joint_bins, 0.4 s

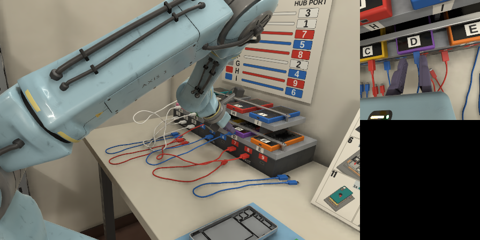R joints 51 56 53 109 71 -60 130, 652 -213 921, 61 -43 -67, -58 -81 0, 24. Torso joints 530. Base. Camera -95 -330 1213, 88 33 -34, 37 -93 3

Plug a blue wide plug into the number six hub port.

161 126 132 148 100 142 125 111 128 128 128 128
